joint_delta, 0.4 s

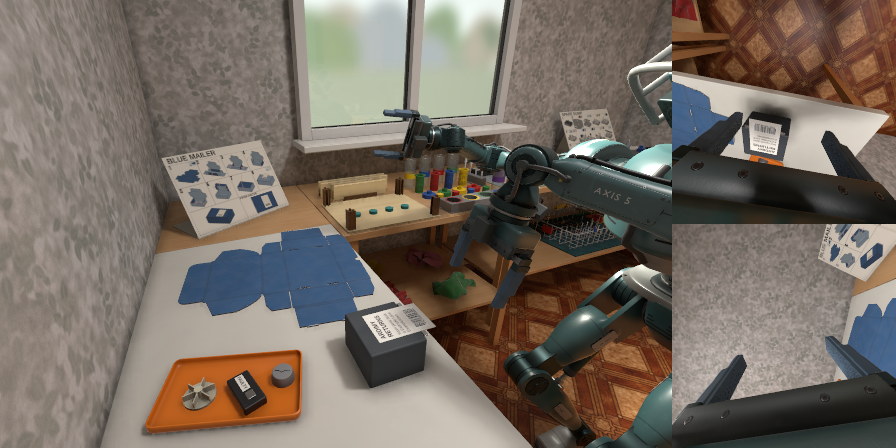R joints 68 76 -49 114 17 -41 -42, 579 -387 352, 99 -6 13, 10 -34 -94, 110. L joints 102 22 -85 81 89 -90 64, 553 68 165, 26 -6 -96, -7 99 -8, 110. Torso joints 247. Base. Camera 882 518 495, -16 -90 -40, -98 19 -3

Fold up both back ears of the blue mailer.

R642379372437730245738500 L500500500501500501501500 T501
